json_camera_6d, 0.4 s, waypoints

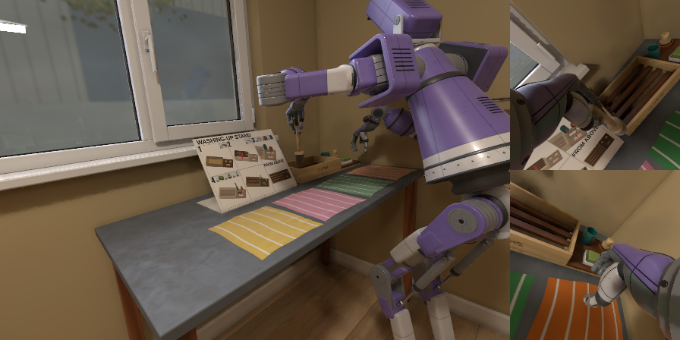R 550 -108 1290, 8 97 21, -35 -17 92, 52, tips 15 14 124, 24 80 125, 6 80 125, -10 40 66. L 194 -179 1124, 9 97 21, 33 17 -93, 11, tips 15 -31 124, 24 -57 125, 6 -56 125, -10 -43 56. Base. Camera 329, -8 -97 -21
{"right": {"position": [0.550, -0.108, 1.290], "rotation": [-0.932, 0.150, -0.330, -0.353, -0.172, 0.920], "gripper": 0.052, "thumb": [0.015, 0.014, 0.124], "index": [0.024, 0.080, 0.125], "middle": [0.006, 0.080, 0.125], "ring": [-0.010, 0.040, 0.066]}, "left": {"position": [0.194, -0.179, 1.124], "rotation": [0.939, -0.150, 0.310, 0.334, 0.171, -0.927], "gripper": 0.011, "thumb": [0.015, -0.031, 0.124], "index": [0.024, -0.057, 0.125], "middle": [0.006, -0.056, 0.125], "ring": [-0.010, -0.043, 0.056]}, "base": [0.000, 0.000, 0.000]}

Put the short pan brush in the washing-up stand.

{"right": {"position": [0.557, -0.093, 1.245], "rotation": [-0.940, 0.148, -0.309, -0.331, -0.167, 0.929], "gripper": 0.052, "thumb": [0.015, 0.014, 0.124], "index": [0.024, 0.080, 0.125], "middle": [0.006, 0.080, 0.125], "ring": [-0.010, 0.041, 0.065]}, "left": {"position": [0.194, -0.180, 1.124], "rotation": [0.939, -0.150, 0.310, 0.334, 0.173, -0.927], "gripper": 0.000, "thumb": [0.018, -0.043, 0.120], "index": [0.022, -0.047, 0.121], "middle": [0.006, -0.053, 0.124], "ring": [-0.011, -0.043, 0.056]}, "base": [0.000, 0.000, 0.000]}
